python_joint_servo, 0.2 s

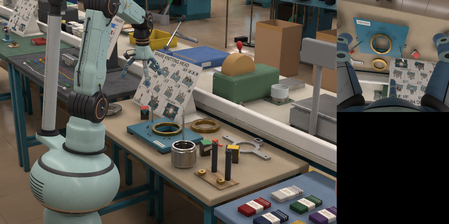R joints -28 0 109 -5 63 -35, 343 175 275, 0 -1 -100, 42 91 -1, 142, tips 0 -94 139, 81 47 139, -81 47 139. Torso joints 260. Base. Camera -891 -1615 937, 57 74 -35, 79 -61 0
arm.servo_j([-0.492, 0.000, 1.907, -0.091, 1.108, -0.609])
arm.gripper.move(0.142)
arm.move_thumb(0.000, -0.094, 0.139)
arm.move_index(0.081, 0.047, 0.139)
arm.move_middle(-0.081, 0.047, 0.139)
torso.move(0.260)
base.move(0.000, 0.000, 0.000)

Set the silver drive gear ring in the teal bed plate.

arm.servo_j([-0.591, 0.102, 1.856, -0.094, 1.060, -0.418])
